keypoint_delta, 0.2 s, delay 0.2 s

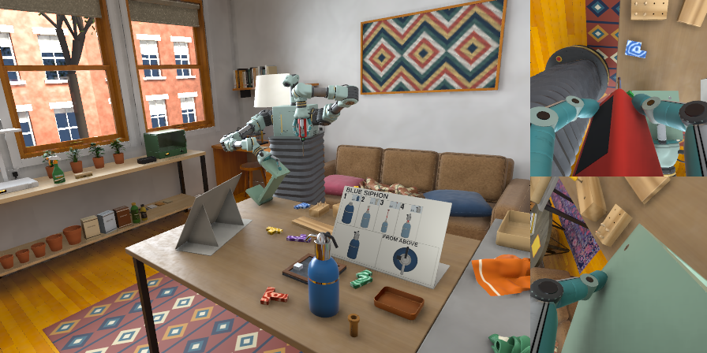R 39 492 1945, 61 64 -46, -58 76 29, 9, tips 0 -21 146, 1 6 144, -8 5 142. L 198 284 1956, 2 100 -2, -15 -1 -99, 38, tips 0 24 144, 18 -21 145, -30 -3 144. Base. Camera 705, -2 26 97, 100 7 0

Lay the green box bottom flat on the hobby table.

R577537456453572541382572586t499537477i463473437m536478459 L613500476502500514498500485t500463474i460532460m551516459 B500500500
